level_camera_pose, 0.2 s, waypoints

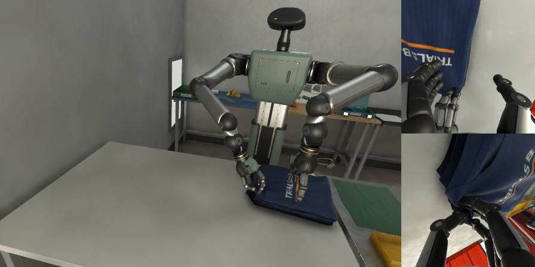R 277 570 739, 51 84 -20, 86 -49 14, 1, tips 0 -5 144, 23 -4 144, 0 14 148, -23 -5 143. L 395 491 657, -1 100 0, -27 0 -96, 99, tips 0 59 145, 23 -57 147, 0 -57 147, -23 -58 146. Base. Camera 645, 3 41 91, 100 -6 0
R569643435551584480586451514001t500500500i500500500m500500500r500500500 L599623414499600500473500404099t500500500i500500500m500500500r500500500 B500500500

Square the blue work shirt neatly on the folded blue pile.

R569643435551584480586451514000t500523486i500494496m500482493r500494497 L599623414499600500473500404100
